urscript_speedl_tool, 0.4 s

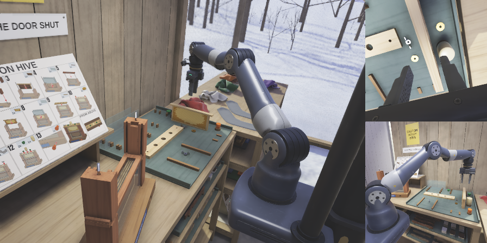R 95 434 1280, 0 100 0, 44 0 90, 44. Base. Camera 639, 4 43 90, 100 -9 0

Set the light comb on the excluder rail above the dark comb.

speedl(in_tool([0.000, -0.001, 0.149, 0.00, 0.00, 0.00]), a=5)
rq_move(153)
set_base([0.000, 0.000, 0.000])
